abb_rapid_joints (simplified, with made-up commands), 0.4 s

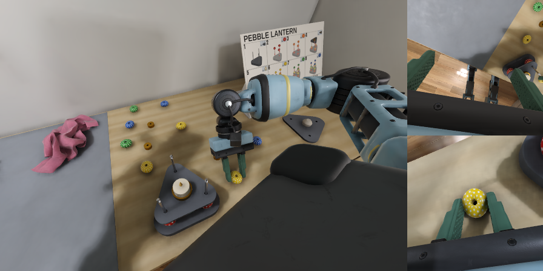R joints 107 64 -86 122 -67 93 -102, 320 -255 16, -54 20 -82, 36 93 -1, 34. L joints 161 28 -90 73 -62 115 -129, 515 185 388, 0 0 -100, 0 -100 0, 110. Torso joints 313. Base. Head -38 48. Camera 205 -48 431, 53 -41 -75, -61 -79 0
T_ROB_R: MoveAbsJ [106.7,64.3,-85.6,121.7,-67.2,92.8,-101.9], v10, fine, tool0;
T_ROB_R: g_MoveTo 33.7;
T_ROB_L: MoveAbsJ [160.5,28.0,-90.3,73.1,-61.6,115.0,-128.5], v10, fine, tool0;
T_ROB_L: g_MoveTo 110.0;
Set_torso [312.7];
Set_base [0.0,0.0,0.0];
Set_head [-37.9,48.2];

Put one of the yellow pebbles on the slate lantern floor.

T_ROB_R: MoveAbsJ [111.4,64.6,-85.2,122.9,-62.8,94.7,-99.3], v80, fine, tool0;
T_ROB_R: g_MoveTo 23.7;
T_ROB_L: MoveAbsJ [160.7,28.0,-90.2,72.9,-61.6,115.1,-128.6], v10, fine, tool0;
Set_torso [311.3];
Set_base [0.0,0.1,0.0];
